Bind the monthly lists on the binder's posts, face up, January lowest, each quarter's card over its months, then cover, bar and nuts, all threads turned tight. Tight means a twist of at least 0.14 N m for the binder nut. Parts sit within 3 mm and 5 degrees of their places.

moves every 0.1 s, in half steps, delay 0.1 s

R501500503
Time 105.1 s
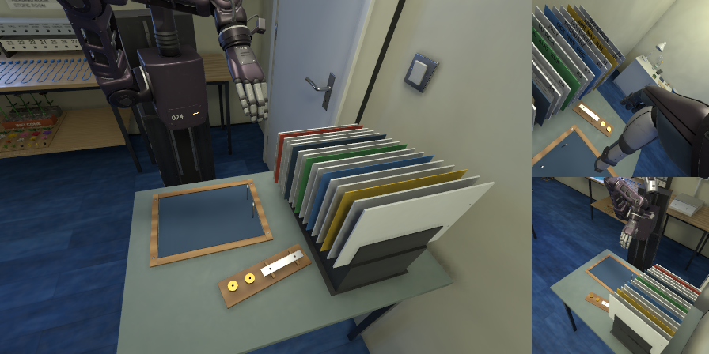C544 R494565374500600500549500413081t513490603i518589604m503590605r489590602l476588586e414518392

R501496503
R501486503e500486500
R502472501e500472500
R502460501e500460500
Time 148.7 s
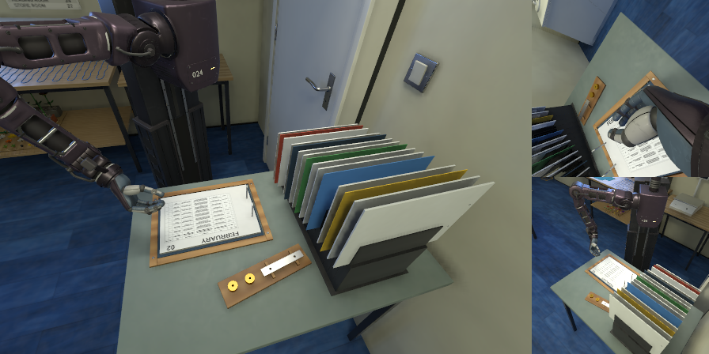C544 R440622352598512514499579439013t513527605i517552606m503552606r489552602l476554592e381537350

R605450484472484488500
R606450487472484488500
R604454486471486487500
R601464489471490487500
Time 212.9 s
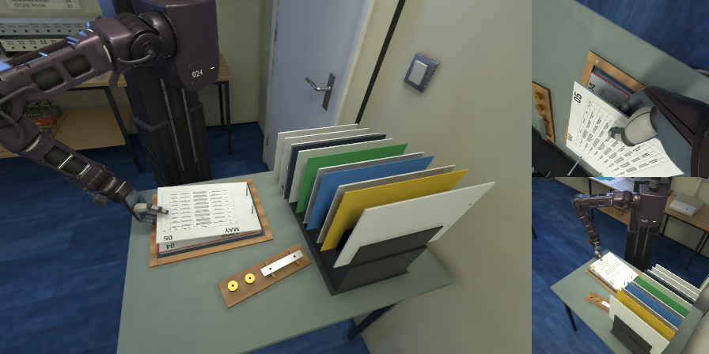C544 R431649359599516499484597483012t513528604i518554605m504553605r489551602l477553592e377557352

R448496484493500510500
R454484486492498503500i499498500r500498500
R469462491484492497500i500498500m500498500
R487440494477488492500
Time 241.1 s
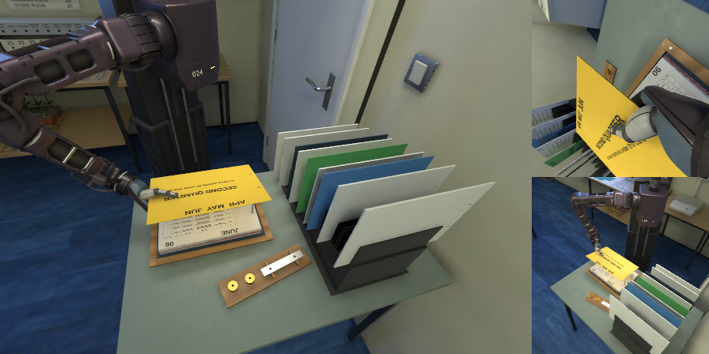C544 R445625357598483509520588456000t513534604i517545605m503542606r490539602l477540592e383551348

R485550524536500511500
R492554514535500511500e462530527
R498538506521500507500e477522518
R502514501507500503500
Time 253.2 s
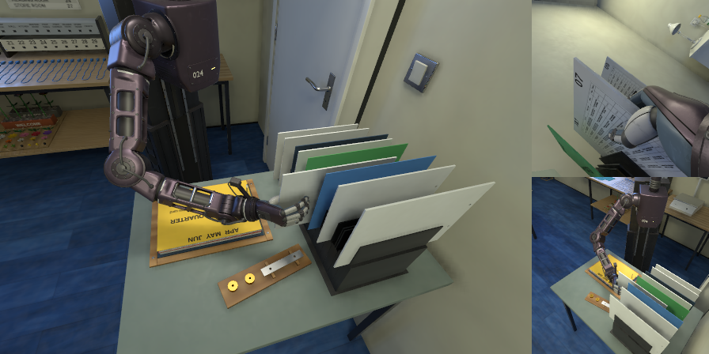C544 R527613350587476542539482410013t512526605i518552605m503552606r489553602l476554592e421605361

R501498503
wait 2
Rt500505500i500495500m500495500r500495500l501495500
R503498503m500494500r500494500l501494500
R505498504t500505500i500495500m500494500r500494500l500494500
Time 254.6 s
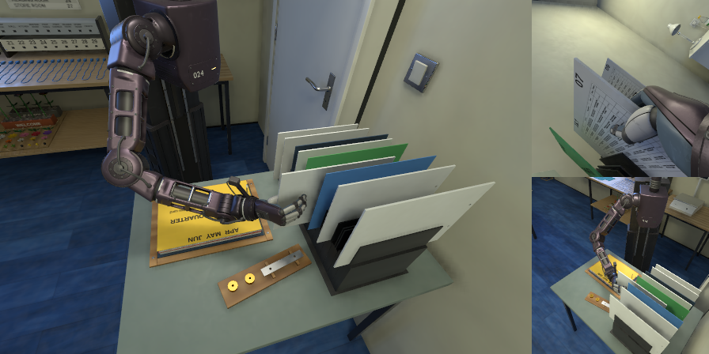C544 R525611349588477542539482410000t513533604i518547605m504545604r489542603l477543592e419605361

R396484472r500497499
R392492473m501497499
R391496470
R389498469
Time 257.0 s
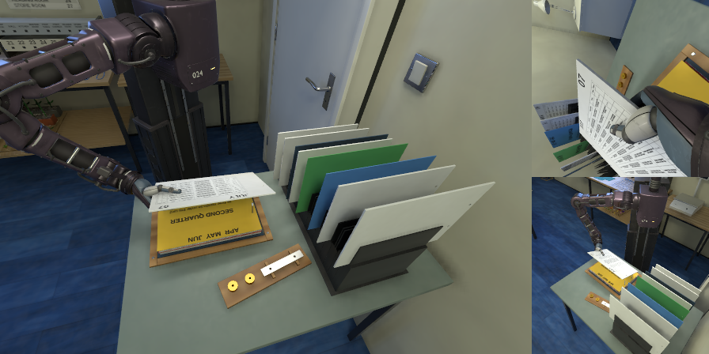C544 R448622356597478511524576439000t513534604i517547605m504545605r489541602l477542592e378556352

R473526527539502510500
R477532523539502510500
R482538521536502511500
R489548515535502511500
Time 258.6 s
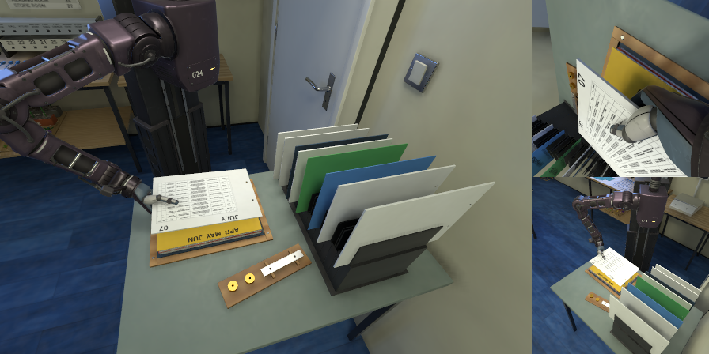C544 R441639362599489499510596475000t513534604i517548606m504545605r489541603l477542592e376562354

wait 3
R504498500499500497500
hold
Rt499511495i500490496
hold
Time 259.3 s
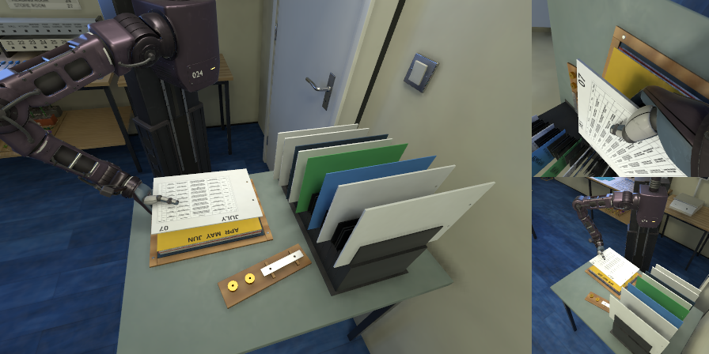C544 R442639362599488499511596475000t513534604i517548606m504545605r489541603l477542592e376562354

hold
R501504503
R501508503
R501512503502500501500
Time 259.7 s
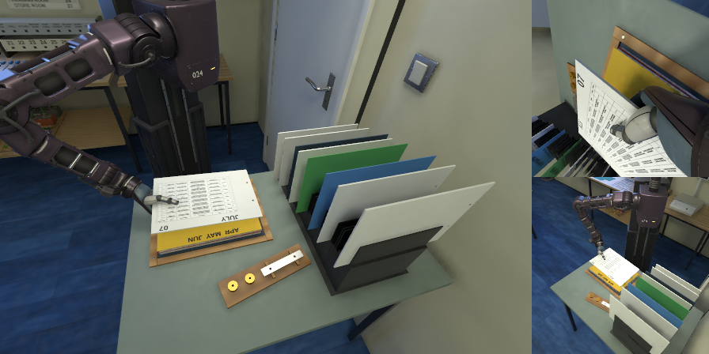C544 R441640362599488499511596475000t512533604i518547606m504545605r489541603l477542592e376562354

R502514501
R502516501
R502516501
R501512503
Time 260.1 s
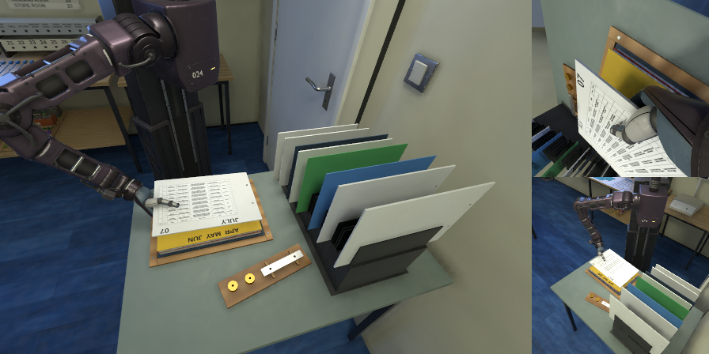C544 R441643362599489499510596475000t512533604i518547606m504545605r489541603l477542592e375565355

hold
hold
R502498501
hold
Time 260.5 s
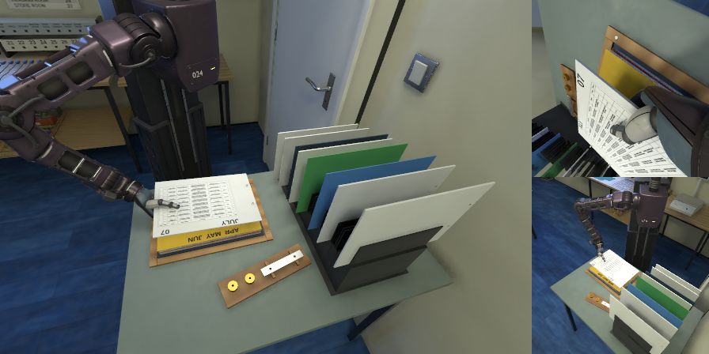C544 R441644362599489499510596475000t512533604i518547606m504545605r489541603l477542592e375566356

R496500498501502507500t499506498i500495498m500499499r501499499
R483504495506502522500t501500500i500499500m500499500r500499500
R468506493510502533500t500498500i500502500m500502500r500502500l500502500
R458504491512502533500t500496500i500505500m500505500r500505500l499504500
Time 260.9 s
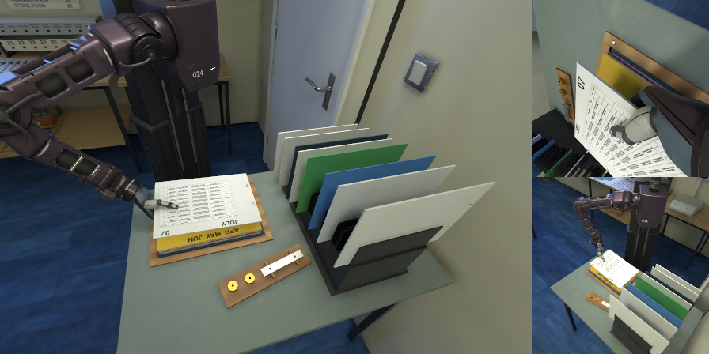C544 R439645361600499498501597478002t512532604i518548606m504545606r489541603l477542592e375564355

R455504489506502531500t500496500i500505500m500505500r500504499l500505500
R452506486501500527500t500498500i500504500r500503499l500504500
R448506484497500523500
R445504485497500518500
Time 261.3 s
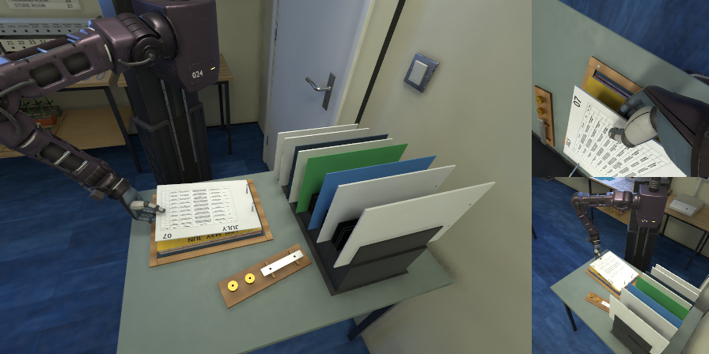C544 R429647358598519497480596481011t512528604i518553606m504550606r489548603l477547592e377554352

R447496486493500510500
R457484488490496502500r500499500
R471466492486492498500t500499500m500502500r501505500l500506500
R486448496479488493500
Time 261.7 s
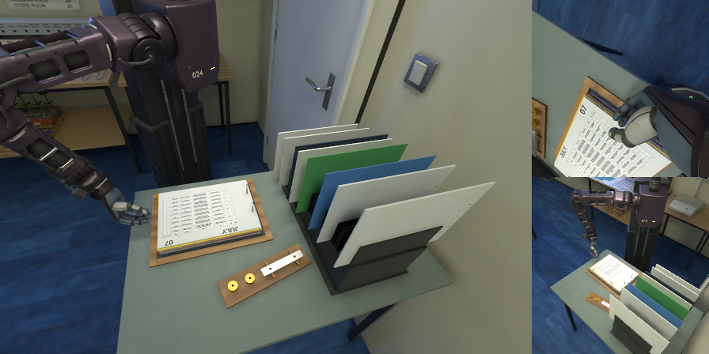C544 R419646355597525497475594476011t512529604i518553606m504551606r489548602l477548592e379549350

R506438501472484488500t500498501i500499500l500506500
R527438507467482486500
R553448519467482486500t500499500
R578462527467482486500
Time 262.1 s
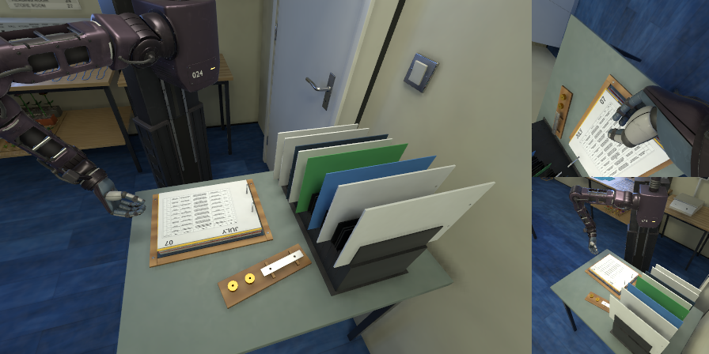C544 R421633356598518504486588455013t512527605i518552606m504553606r490553602l476554592e381543349

R598472531467480486500
R605476535467480486500
R609478536466480487500
R608478538464480487500
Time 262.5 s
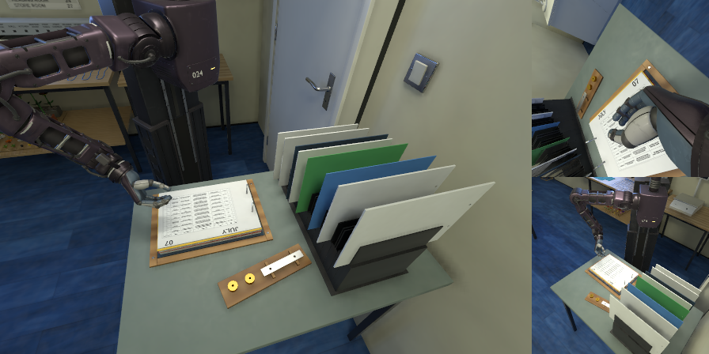C544 R441627363598510514501576435013t512527604i518552606m504553606r490553602l476555592e380547350

R607480540466480487500
R604480541467482486500
R598484551466486487500
R584490567466492487500e505614533
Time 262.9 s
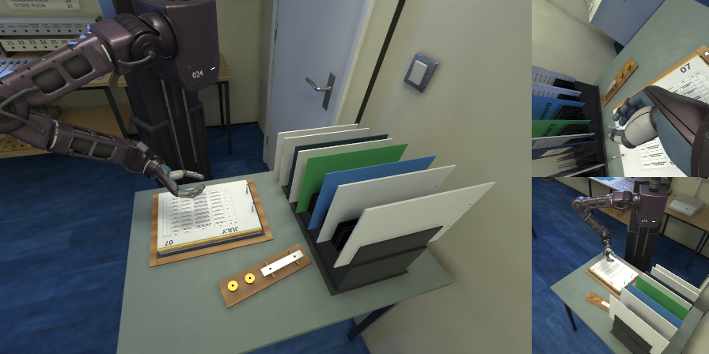C544 R462623371597505525517558420013t512527604i518552606m504553606r490553602l476555592e377561353

R572494586466498487500e512628547
R562498599464504487500e519638567
R555502605464508487500
R554504606466508487500
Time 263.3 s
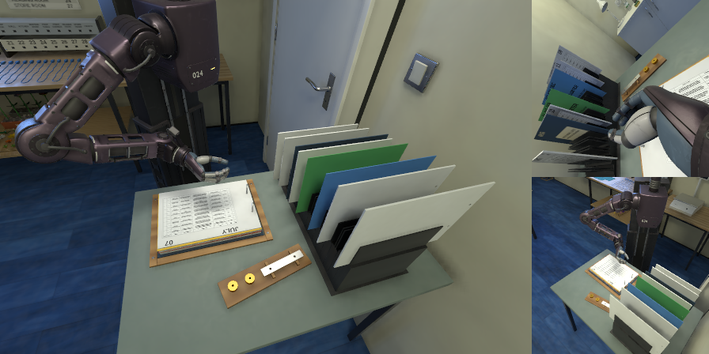C544 R476622388597503524521535409013t512527604i518552606m504553606r490553602l476555592e379587363

R560504598468506488500
R573508584470506489500
R588510564472506488500
R601514548476506490500
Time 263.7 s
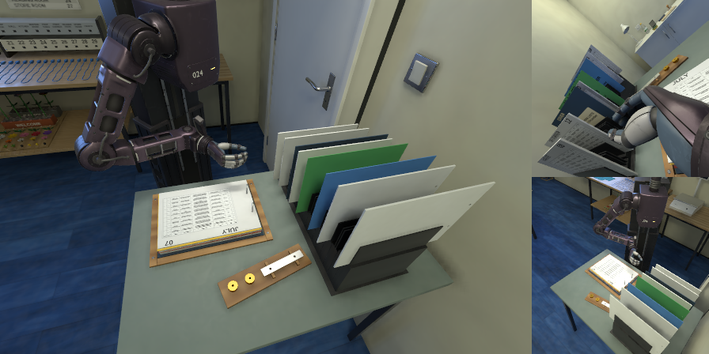C544 R490623407598499518518512402013t512527604i518552606m504553606r490553602l476555592e388611383

R587512531482504492500
R546506515
hold
hold
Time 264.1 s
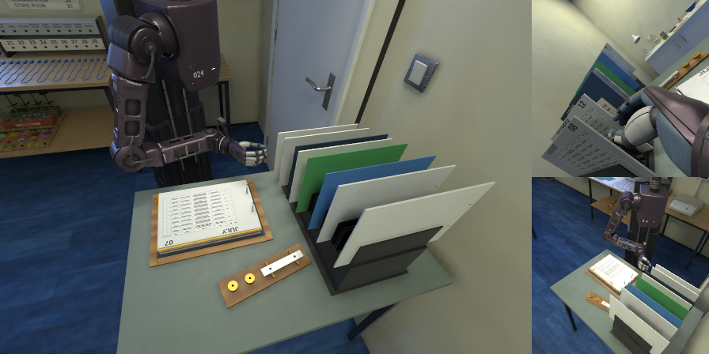C544 R504625412599496516516500401013t512527604i518552606m504553606r490553602l476555592e402621393

hold
hold
R502502501
R502504501
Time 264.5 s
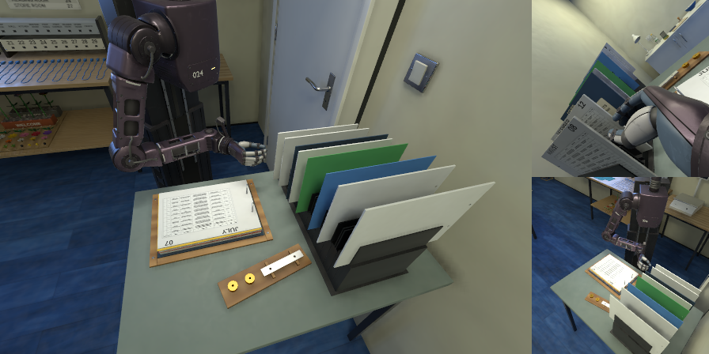C544 R503625412599496516516501401013t512527604i518552606m504553606r490553602l476555592e402621393

hold
hold
hold
R519500506e520506500
R536500511
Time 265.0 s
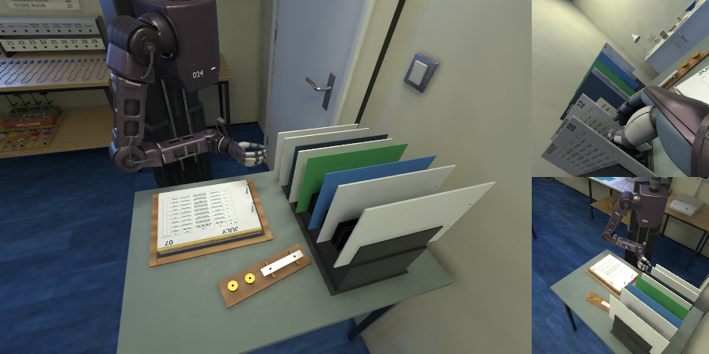C544 R503625412599496516516501401013t512527604i518552606m504553606r490553602l476555592e402621393

R546500514
R546500515
R546500515
R542500514
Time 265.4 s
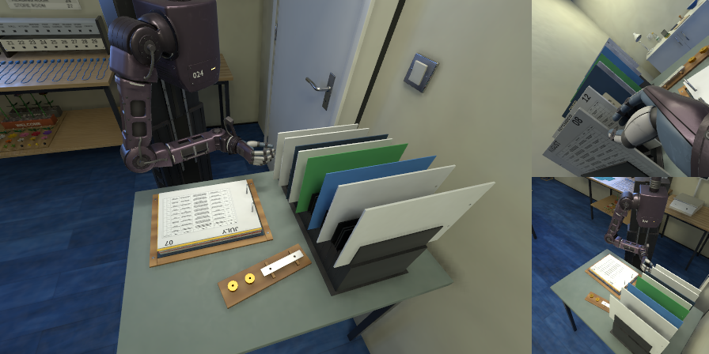C544 R511625414599496516516501401013t512527604i518552606m504553606r490553602l476555592e410623396

R527500507
hold
R502500501
hold
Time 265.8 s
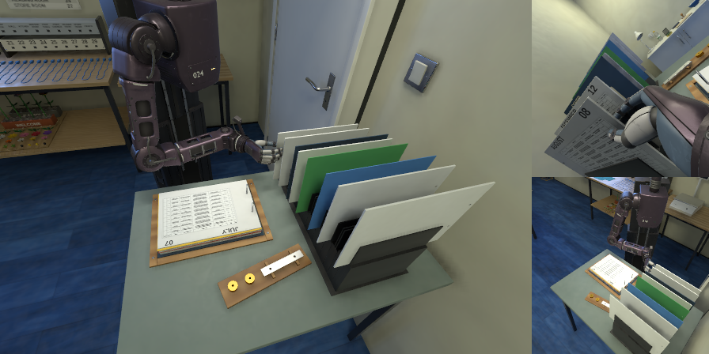C544 R517625416599496516516501401013t512527604i518552606m504553606r490553602l476555592e414624398

hold
Rt500504500i500494499m500494499r500494500l500494500
R504500502i500494499
Rt500504500i500495500m500494500r500494500l501494500
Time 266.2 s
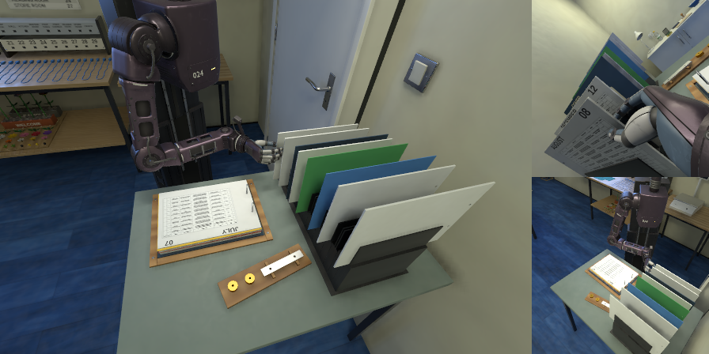C544 R517625416599496516516501401009t512528604i518549605m504550605r490550603l476552592e414624398

R504500502t500504500i500496500m500495500r500494500l501494500
Rt500504500i500496500m500495500r500495500l500495500
Rt500501500i500497500m500499500r500494500l500495500
R499500502t501509497i499497499m500499499r500498499
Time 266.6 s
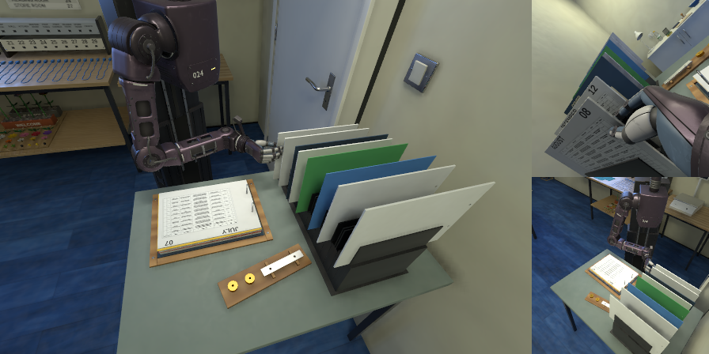C544 R517625416599496516516501401002t512530605i518545605m504544606r489544603l476545592e415625398

R494500499t502517493i499494497m500498498r500497498l501498499
R471500492t503522490i499492496m500495497r501496498l501498499
R444500484r501496498
R428502480i499490496m500494497
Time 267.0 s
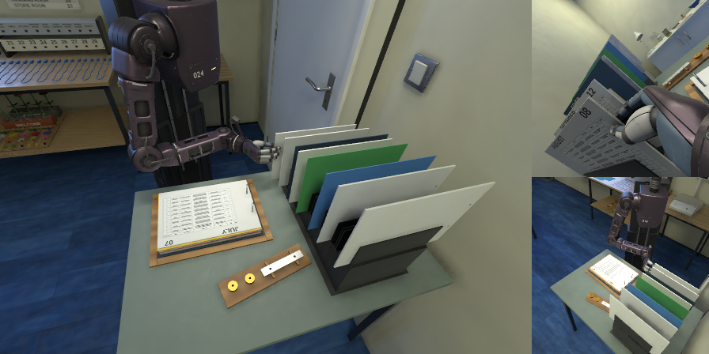C544 R513625415599496516516500401000t513532604i517544605m503544605r489544603l476545592e413624397

R428500480
R430500481500500500500l502497499
R435500483m501495498e449472467
R458500491
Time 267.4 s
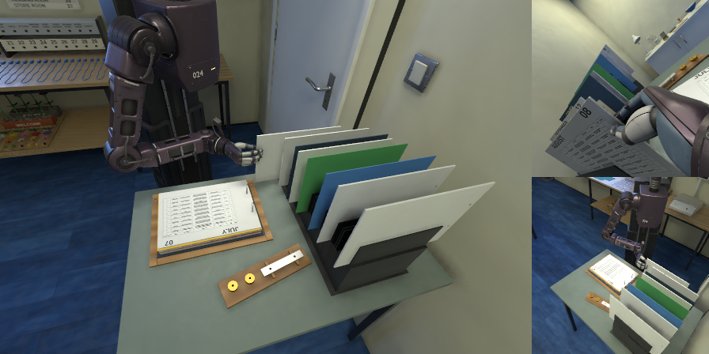C544 R498625410599497516516500401000t512532604i516543605m503544605r489544603l476544592e400620392

R486500498
hold
hold
hold
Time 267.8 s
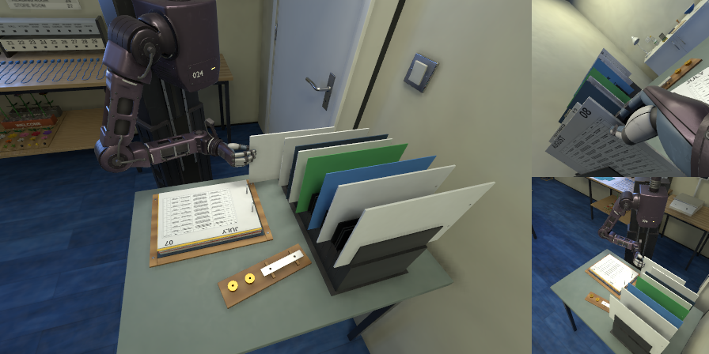C544 R495625410599496516516500401000t512532604i516543605m504544605r489544603l477544592e396617389

R500500500t501516494i500493497m500496498r500497499l501499499
R498502499t500505498i500498499m500499499r500499500l500499500
R498502499t500499500i500501500m500501500r500501500l500501500
R500500500500498500500t500497500i500503500m500503500r500503500l500502500
R517500505497490492500t500496500i500505500m500505500r500505500l500504500
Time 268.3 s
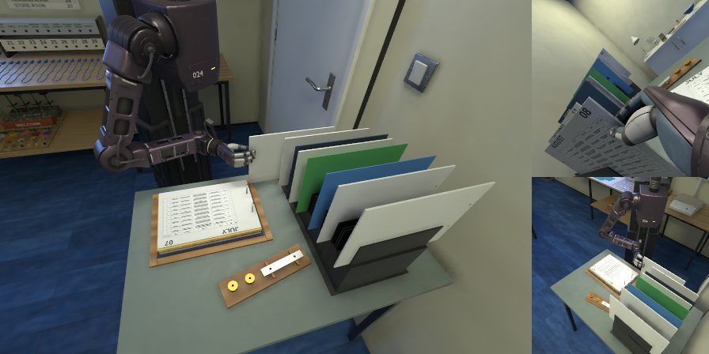C544 R494625409599496516516500401002t512530604i516545605m504545605r489545603l476545592e395617388

R537502510492482483500t500495500i500507500m500507500r500508499l501510500
R552504512488476477500t500498500i501506500l500506500
R554504512489476476500l501505499
R552502512489476476500
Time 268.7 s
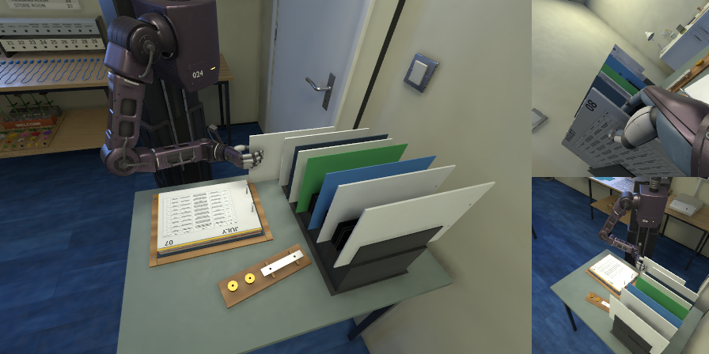C544 R501625411595486529528491404013t512526604i516551605m504552605r489552602l477553592e401618386

R547502512487476479500i501500500
R532502507492484488500
R514500504
hold
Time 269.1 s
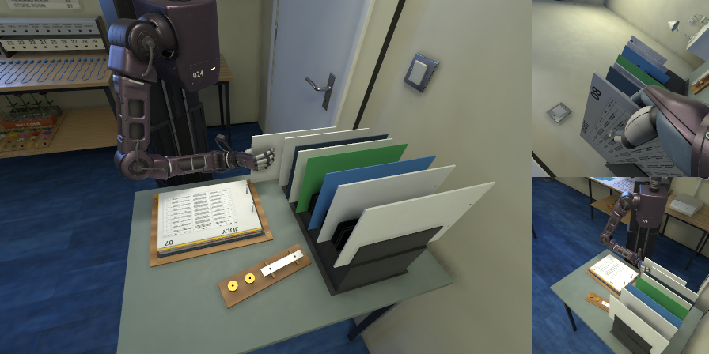C544 R509625413588477542539482410013t512527604i517552605m504552605r489553602l477554591e411619383

R499500502500500500500
hold
hold
R504500502t500504500i500497500m500495500r500495500l500496500
hold
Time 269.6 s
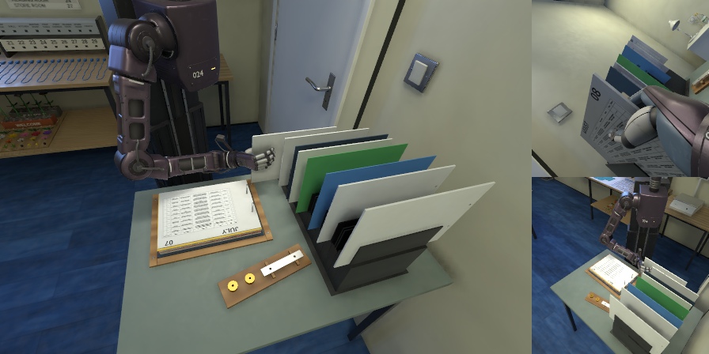C544 R509625413587477542539481410013t512527604i518552605m504552605r489553602l477554591e412619382

R506500502t500504500i500496500l500496500
R506500502t500504500i500496500m499495500r500495500l500496500
R506500502t500504500i500496500m499495500r500495500l500496500
R506500502t500498500i500501500m500495500r500495500l500496500
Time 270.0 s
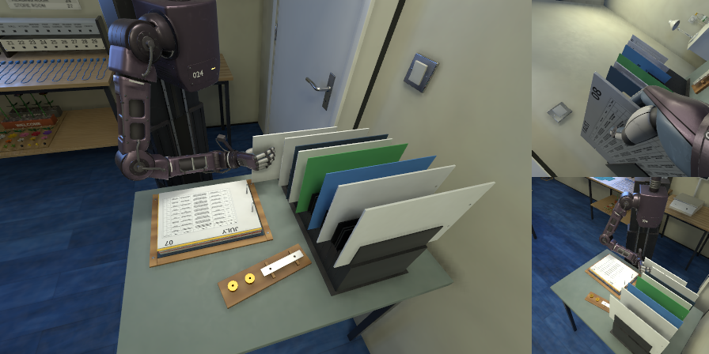C544 R509625414587477542539482410004t512531604i518548605m504547605r489548602l477549591e412619383

Rt501503499i500499499m500500499r501496500l500495500
R503494503t501509496i500496498m501499498
R494468499t502515495i500493498m500498498
R480438496t501513495r500498499
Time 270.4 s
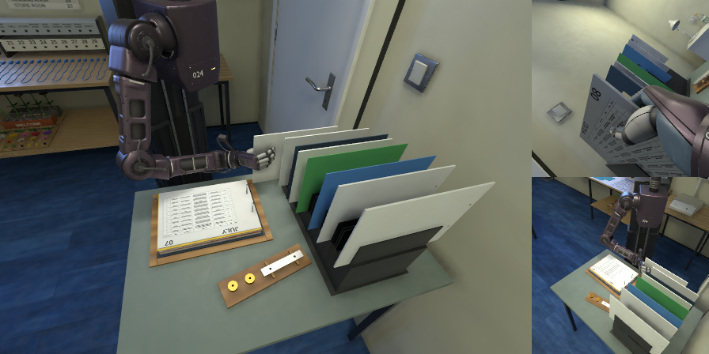C544 R510625414588477542539482410002t513532604i518547605m503545605r490543602l477544592e412619383

R469424491i499494498r500497499
R459426489e459474469
R439444484e449464462
R420462478t502511496
